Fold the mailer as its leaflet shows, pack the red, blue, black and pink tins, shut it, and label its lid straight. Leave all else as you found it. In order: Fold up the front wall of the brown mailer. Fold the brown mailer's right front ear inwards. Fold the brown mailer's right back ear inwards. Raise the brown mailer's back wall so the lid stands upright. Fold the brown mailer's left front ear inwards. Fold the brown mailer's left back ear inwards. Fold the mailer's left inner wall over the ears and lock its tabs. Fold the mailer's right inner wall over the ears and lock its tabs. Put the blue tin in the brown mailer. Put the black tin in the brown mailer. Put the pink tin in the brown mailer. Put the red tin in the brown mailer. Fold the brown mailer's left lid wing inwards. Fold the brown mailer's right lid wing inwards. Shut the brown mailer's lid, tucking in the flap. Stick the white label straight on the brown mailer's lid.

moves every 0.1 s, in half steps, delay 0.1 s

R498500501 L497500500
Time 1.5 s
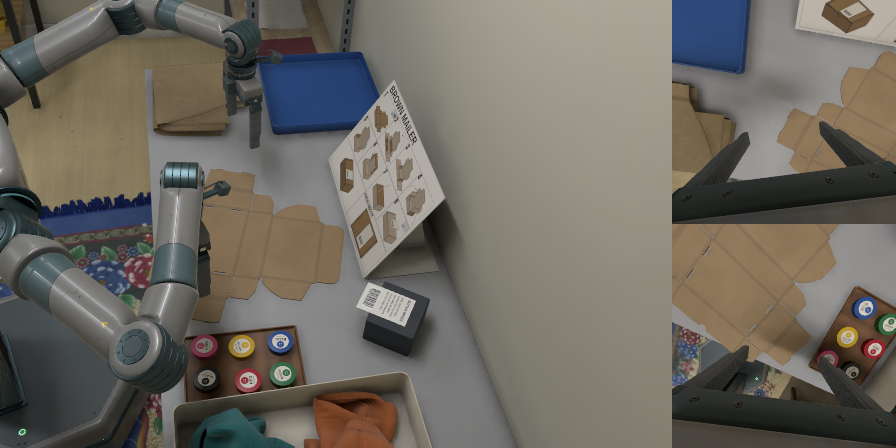C548 R452797481500600500549500413128e448749398 L469792592500600500549500413128e395737632

R497498500
R497494500e502490503 L497492500e502490496
R497484500e501480502 L497484502e502482496
R496474501e502470503 L497472502e502470496
R496464501e502460503 L497464502e502462496
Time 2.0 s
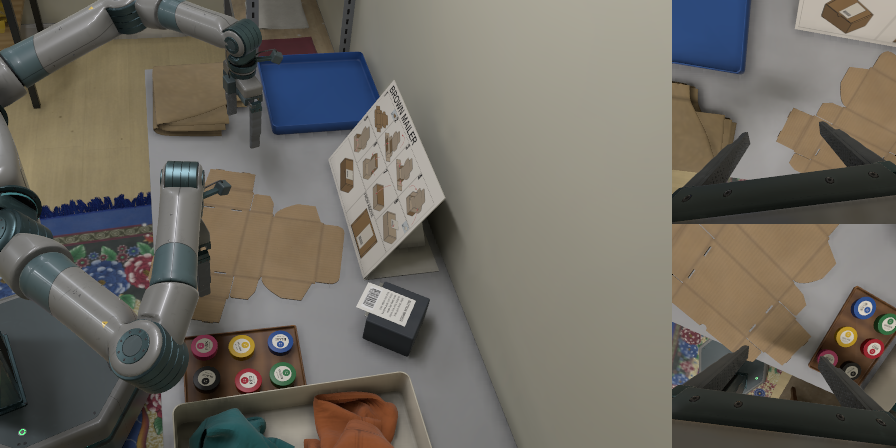C548 R452796481500600500549500413128e448748398 L469791592500600500549500413128e395736632

R497454502e502450503 L497454500e502452496
R498444501e502442503 L497444500e504444495
R498434501e502436503 L497436500e502436493
R497428500e502434503 L497430500e502434493
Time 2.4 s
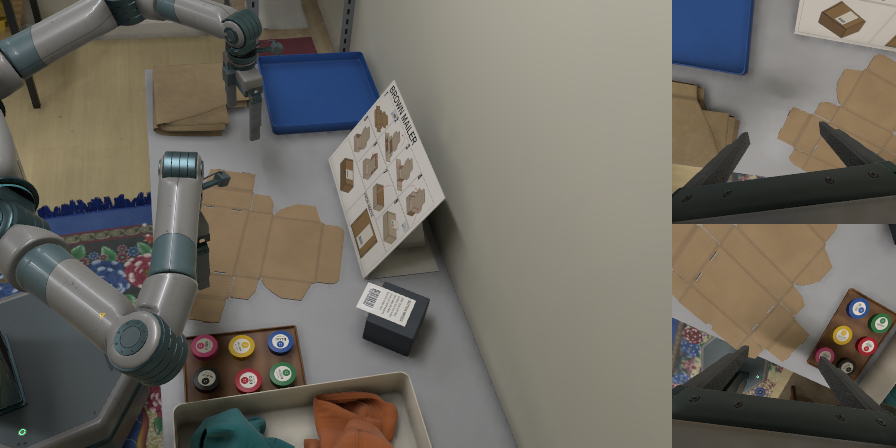C548 R452791481500600500549500413128e448741398 L469785592500600500549500413128e395729632

R497430500e502432503 L496430501e502432493
R498432501e502432503 L496432501e502434493
R498438501e502436503 L497436502e501436494
R498442501e502440503 L498442501e504440495
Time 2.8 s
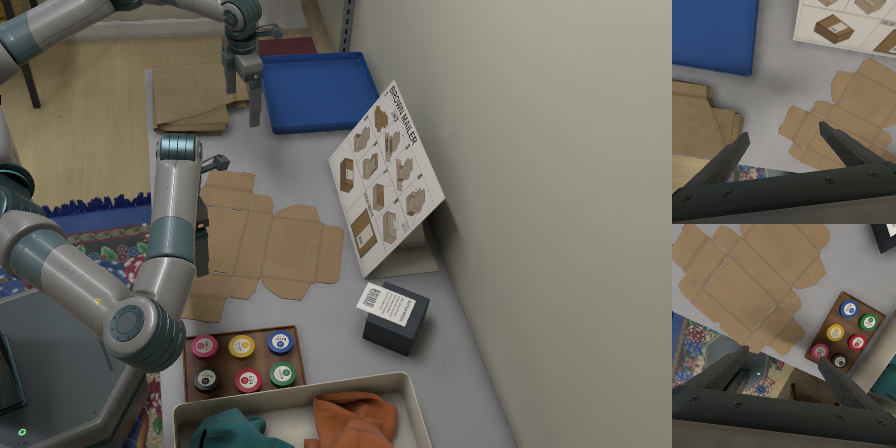C548 R452779481500600500549500413128e448731399 L469773592500600500549500413128e395719632

R496444501e502440503 L498444501e504440495
R496442501e502438503 L497444500e504440495
R496440501e502436503 L497440500e502438496
R498438501e502434503 L496438501e502438496
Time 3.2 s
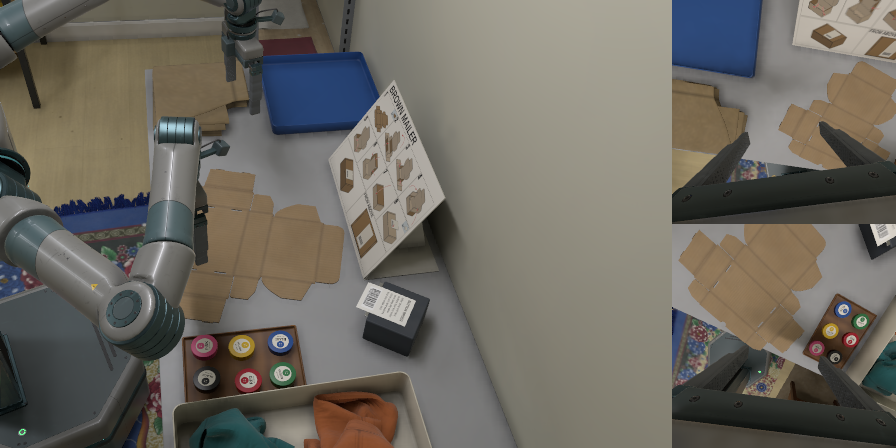C548 R452769481500600500549500413128e448722399 L470764592500600500549500413128e395710632

R498438501e502434503 L496436501e502436496
R498436501e502434503 L496436501e504436495
R498440501e501436502 L497440500e504436495
R496440501e501434502 L497440500e504436495
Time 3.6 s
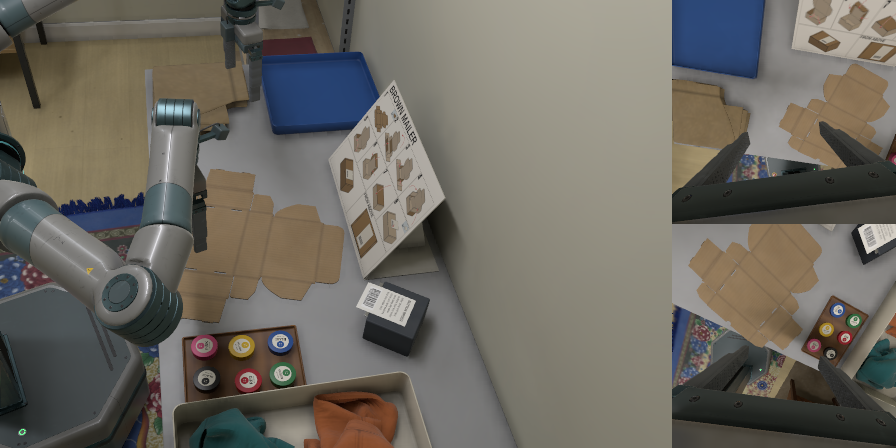C548 R452760481500600500549500413128e448712399 L469754592500600500549500413128e395700632

R496440501e501434502 L498440501e504436495
R496438501e502434503 L497438502e502436496
R497436500e502434503 L497438502e502436496
R497434500e502434503 L496436501e502434496
